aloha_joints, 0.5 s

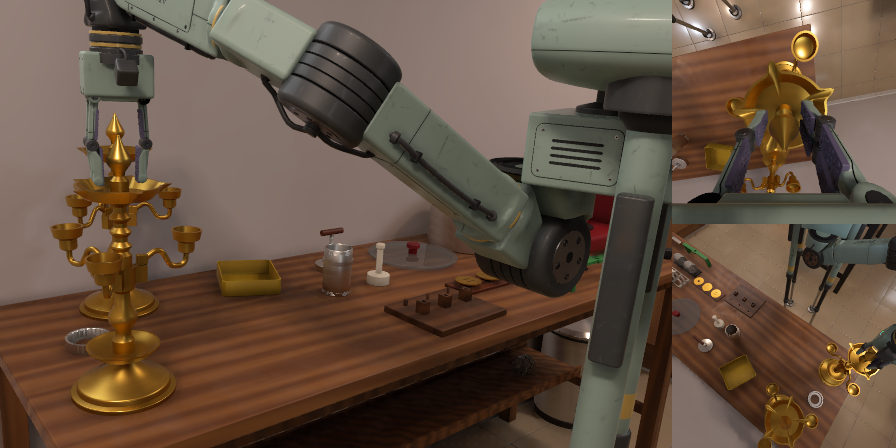R joints -69 122 82 71 61 106 -157, 709 251 319, 0 0 -100, 53 85 0, 42. Torso joints 597. Base. Camera 42 813 467, 49 -84 -24, -85 -52 6
[-1.208, 2.123, 1.430, 1.247, 1.073, 1.852, -2.738, 0.35, 0.597, 0.000, 0.000, 0.000]

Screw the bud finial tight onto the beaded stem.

[-1.212, 2.123, 1.433, 1.252, 1.070, 1.848, -2.837, 0.14, 0.597, 0.000, 0.000, 0.000]
